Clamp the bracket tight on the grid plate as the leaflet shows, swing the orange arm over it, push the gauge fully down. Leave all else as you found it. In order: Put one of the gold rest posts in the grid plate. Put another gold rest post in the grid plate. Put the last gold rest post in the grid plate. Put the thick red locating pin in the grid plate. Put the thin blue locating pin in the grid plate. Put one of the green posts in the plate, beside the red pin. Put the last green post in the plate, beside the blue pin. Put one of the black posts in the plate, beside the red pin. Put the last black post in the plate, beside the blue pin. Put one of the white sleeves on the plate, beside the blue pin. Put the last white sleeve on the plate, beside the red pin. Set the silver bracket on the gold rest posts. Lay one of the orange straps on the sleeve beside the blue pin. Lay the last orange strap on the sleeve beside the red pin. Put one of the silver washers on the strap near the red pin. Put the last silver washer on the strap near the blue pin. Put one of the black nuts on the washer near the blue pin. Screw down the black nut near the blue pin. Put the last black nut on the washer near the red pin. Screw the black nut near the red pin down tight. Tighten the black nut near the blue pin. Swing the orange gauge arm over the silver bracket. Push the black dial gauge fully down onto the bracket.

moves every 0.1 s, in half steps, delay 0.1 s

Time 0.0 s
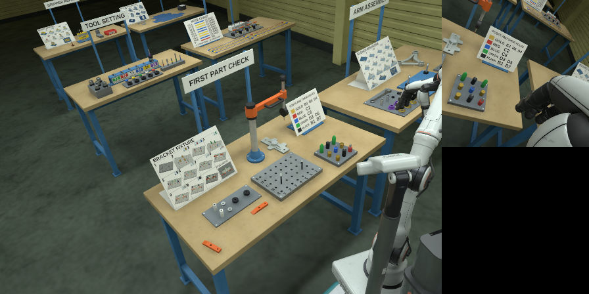C535 R679700557500600499475501597136t521485675i530648677m506649678r482650673l460647646e642708474

hold
Ri499500500m500498500
Ri497500500m500473498r500485502l500497502
Ri494500500m501437479r501441491l502469509
Ri493500499m502422446r502416458l509424494
Rm503444439r503429424l511413454
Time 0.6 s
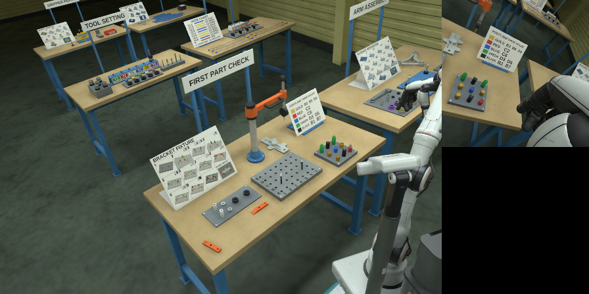C535 R679700557500600499475501597110t521484675i524647677m507585655r483589661l464610655e642708474

Rm502477456r501467433l506445432
Rm501495483r501494465l502484452
Rm500498491r501500492l499503479
Ri499501500m500500493r501500498l501501494
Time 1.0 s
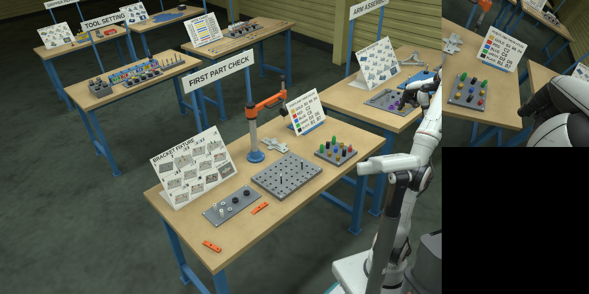C535 R679700557500600499475501597097t521484675i522643678m509562611r485557596l469554590e642708474

R495508506502502501500t500506501i499496500m500500495l501501495
R490522515504504502500t500511501i500490500
R485536526504506502500t500513501i500488500
R481548535505508503500t500513500i500489500
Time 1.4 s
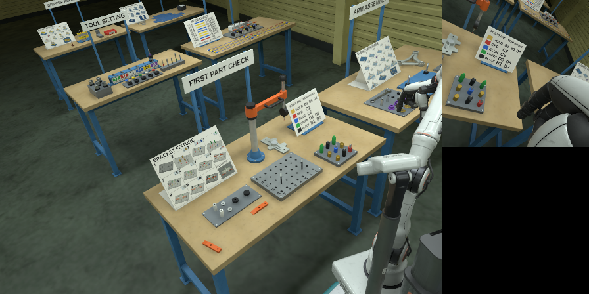C535 R678703559499600501477499597084t522493676i521635678m509562606r486557594l470555585e640708472

R480550537508508502500t500513500i500488500
R483540530508508502500t500513500i500488500
R489524517t500513500i500489500
R495508506t500512500i500488500
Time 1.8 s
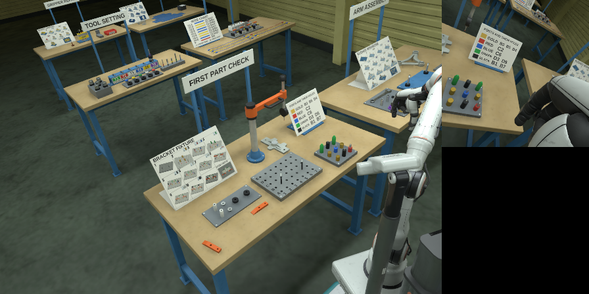C535 R674713566497600504482496598058t522511677i521619678m509562606r486557594l470555585e633707464

Rt500511500i500488500
R500500500t500510500i500488500
Rt500510500i500488500
Rt500509500i500489500
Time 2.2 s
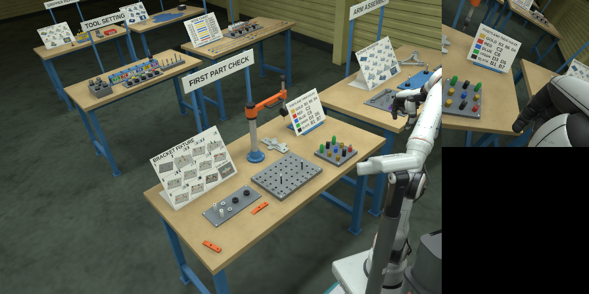C535 R674713567498600505482495598037t522524677i522604678m509562605r486557594l470555585e633707464

Rt500510500i500494500
R500494500t500499500i500498500
R500484500t500506499i500490498m500500498r500501498l500500498e498486499
R500470500t500502500i500498500m500501500r500501500l501500500e497468496
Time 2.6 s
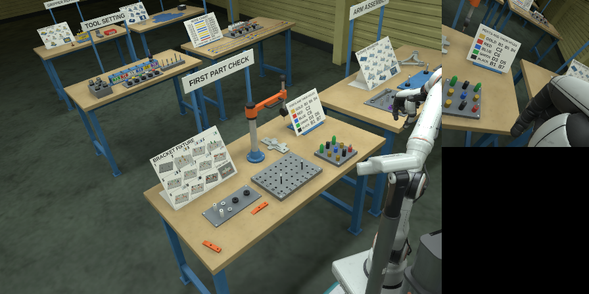C535 R674712567498600505482495598029t522530677i522599678m509562605r486557594l470555585e633707464

R499458497t500504500m500500501e497458496
R499448497t500503501r500500501l500500501e501458503
R500444500t500507499i500492498m500500499r500500498l500500499e505458504
R500452500t501516497i502483496m500499495r500500496l500500496e501458503
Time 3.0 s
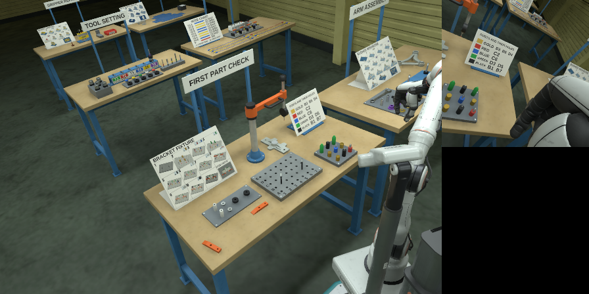C535 R674702567498600505482494598023t522535677i522596678m509561606r486557594l470555585e633699464

R500458500t499500500i499501500m500501500r500499500l501500500e500458500
R500458500r500500502e498458499
R500458500t499492502i498511502m500501503l500500502e500458500
R500458500m500500501l500500501e498460499
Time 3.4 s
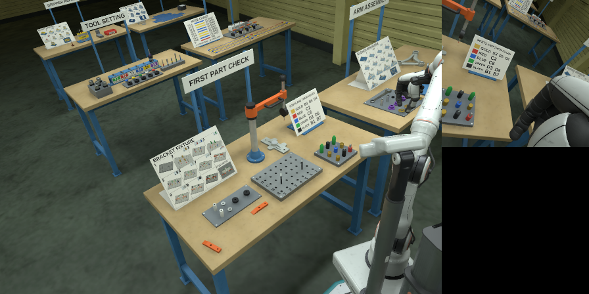C535 R674693567498600505482495598019t521538676i522594678m509562605r486557594l470555584e633690465

R500458500e499458497
R500460500e499458497
R500462500e495458496
R498474499e493462492
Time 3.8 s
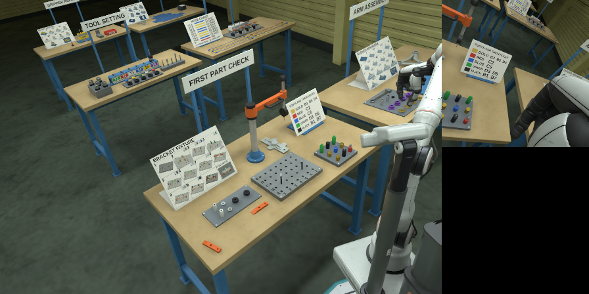C535 R674683567498600505482495598021t521536677i521596678m509562605r486557594l470555585e633678465

R498488499
hold
hold
R501496498
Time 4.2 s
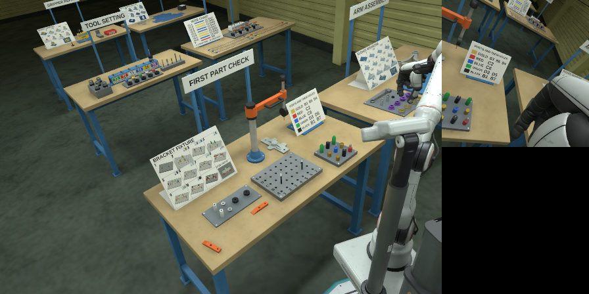C535 R674682567498600505482495598021t521536677i521596678m509562605r486557594l470555585e632676464

hold
R499500502
R493516514
R484536528
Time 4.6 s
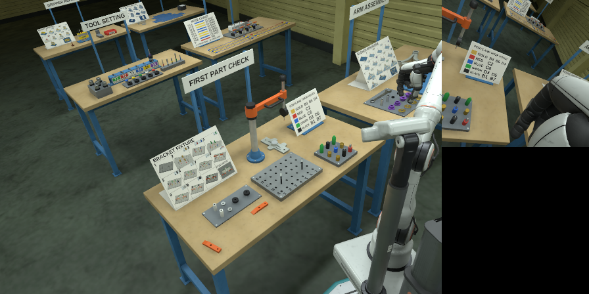C535 R674682567498600505482495598021t521536677i521596678m509562605r486557594l470555585e633676464

R475558546497500501500
R469574558496500500500
R467584564
R465584563500500500500
